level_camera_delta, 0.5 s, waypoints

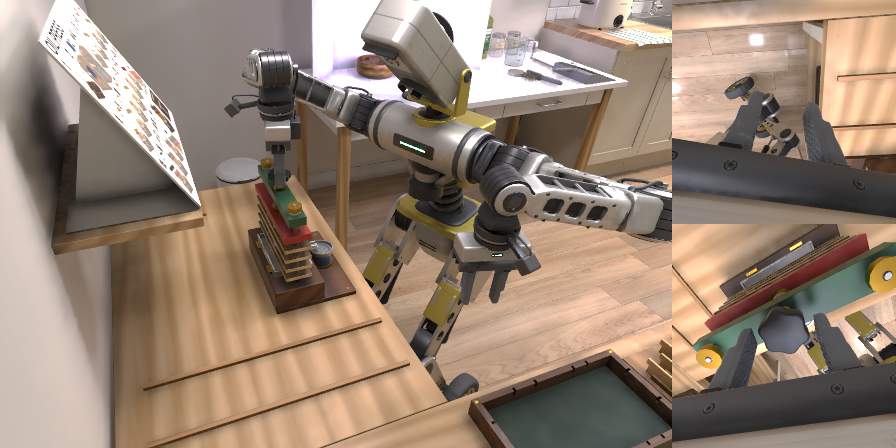R -107 469 880, 0 100 0, -12 0 99, 58. L 258 566 623, 0 100 0, -100 0 -8, 41. Base. Camera 1539, 1 56 83, 100 -2 0

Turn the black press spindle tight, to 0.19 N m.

R500500500500454500483 L500500500 B500500500
